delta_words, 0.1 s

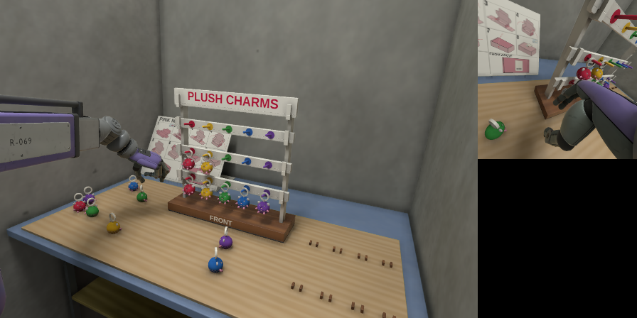R -280 373 927, -4 96 28, 95 -5 30, 47, tips 15 17 122, 23 78 123, 7 79 123, -8 31 78, -18 32 70. Base. Camera 515, 1 30 95, 100 -4 0

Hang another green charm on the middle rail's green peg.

R left 22 down 17 away 23 tipnear 1 ccw 6 tipright 1 open 1t500500500i500499500m500500500r500500500l500500500 B500500500
